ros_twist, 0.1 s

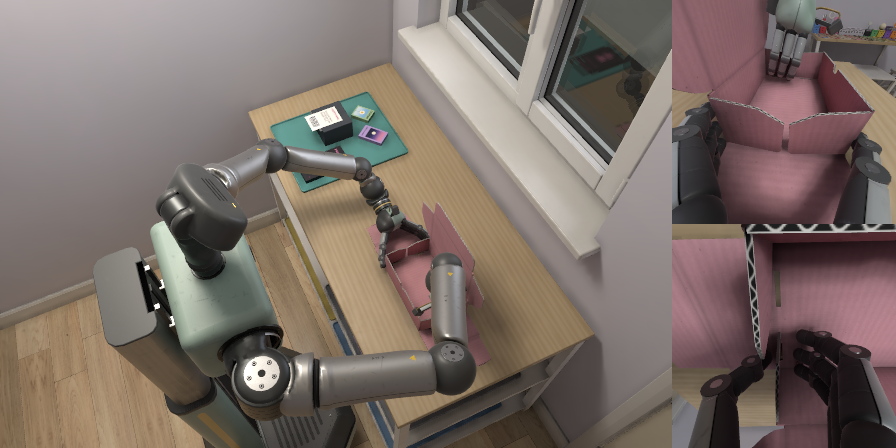R 592 -101 786, 23 0 -97, -4 100 -1, 23, tips 0 -23 145, 23 22 146, 0 18 147, -23 18 147. L 571 119 791, 5 -96 -29, -100 -4 -3, 126, tips 0 84 139, 23 -79 143, 0 -78 144, -23 -77 144. Base. Camera 140 -598 2202, 16 53 -83, 92 -39 -7

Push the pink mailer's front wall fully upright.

right_twist: {linear: {x: 0.003, y: -0.009, z: 0.200}, angular: {x: 0.07, y: 0.05, z: 0.01}}
right_gripper: {position: 0.031}
right_thumb: {thumb_x: 0.000, thumb_y: -0.029, thumb_z: -0.001}
right_index: {index_x: 0.000, index_y: 0.033, index_z: -0.009}
right_middle: {middle_x: 0.000, middle_y: 0.034, middle_z: 0.000}
right_ring: {ring_x: 0.000, ring_y: 0.035, ring_z: 0.000}
left_twist: {linear: {x: 0.000, y: 0.000, z: 0.000}, angular: {x: 0.00, y: 0.00, z: 0.00}}
left_gripper: {position: 0.126}
left_thumb: {thumb_x: 0.000, thumb_y: 0.000, thumb_z: 0.000}
left_index: {index_x: 0.000, index_y: 0.000, index_z: 0.000}
left_middle: {middle_x: 0.000, middle_y: 0.000, middle_z: 0.000}
left_ring: {ring_x: 0.000, ring_y: 0.000, ring_z: 0.000}
cmd_vel: {linear: {x: 0.000, y: 0.000}, angular: {z: 0.00}}
